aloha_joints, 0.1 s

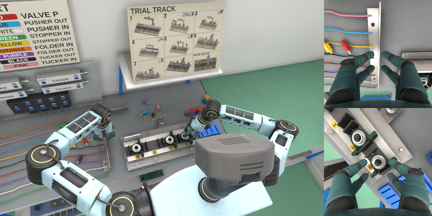R joints 47 64 -67 121 -106 73 -87, 384 -185 87, 1 25 -97, 77 -62 -15, 45, tips 18 -31 131, 19 31 131, -19 31 131, -19 -31 131. L joints 86 49 -110 96 -95 67 -43, 477 233 66, 0 0 -100, -3 -100 0, 16, tips 19 16 131, 19 -16 131, -19 -16 131, -19 16 131. Torso joints 791. Base. Camera -2 256 1107, 46 -29 -84, -30 -94 15
[1.505, 0.857, -1.922, 1.684, -1.666, 1.175, -0.749, 0.14, 0.019, 0.016, 0.131, 0.019, -0.016, 0.131, -0.019, -0.016, 0.131, -0.019, 0.016, 0.131, 0.818, 1.114, -1.173, 2.114, -1.848, 1.276, -1.516, 0.40, 0.018, -0.031, 0.131, 0.019, 0.031, 0.131, -0.019, 0.031, 0.131, -0.019, -0.031, 0.131, 0.791, 0.000, 0.000, 0.000]

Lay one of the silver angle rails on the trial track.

[1.505, 0.857, -1.922, 1.684, -1.666, 1.175, -0.749, 0.15, 0.019, 0.016, 0.131, 0.019, -0.016, 0.131, -0.019, -0.016, 0.131, -0.019, 0.016, 0.131, 0.804, 1.154, -1.129, 2.132, -1.837, 1.320, -1.017, 0.26, 0.018, -0.026, 0.130, 0.019, 0.025, 0.130, -0.019, 0.025, 0.130, -0.019, -0.025, 0.130, 0.791, 0.000, 0.000, 0.000]
